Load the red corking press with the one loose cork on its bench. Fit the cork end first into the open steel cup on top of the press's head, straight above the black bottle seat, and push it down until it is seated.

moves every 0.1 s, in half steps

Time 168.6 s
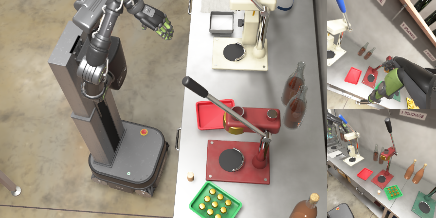C560 R468819515500600500595500470083t516498613i525600610m507602614r489602610l471598591e408831483

R500500502
Ri499500500m500499500
Ri497500500m499483499r499492502l500498501
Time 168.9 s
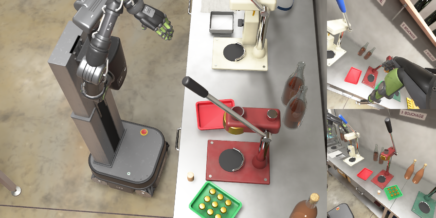C560 R468819515500600500595500470083t516498613i525600610m507601614r489602610l471597591e408831482

Ri494500500m499459487r498467499l501481506
Ri494500499m499451466r499446480l502457498
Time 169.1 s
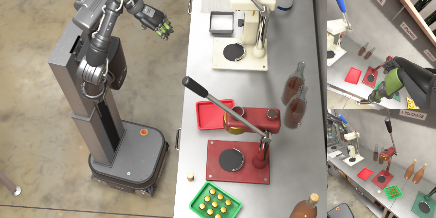C560 R468819515500600500595500470073t516498613i521600610m506574609r487582612l471587595e408831482

Ri495500499m500466462r500454457l503449477
Rr501476455l503464464
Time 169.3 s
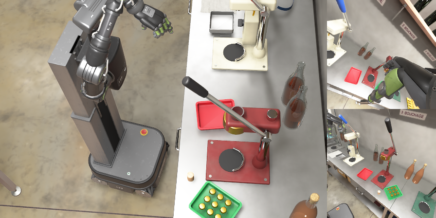C560 R468819515500600500595500470061t516498613i518600609m506551581r487546583l473549583e408831482

Rm501497487l501487468
Rm501498494l500499486
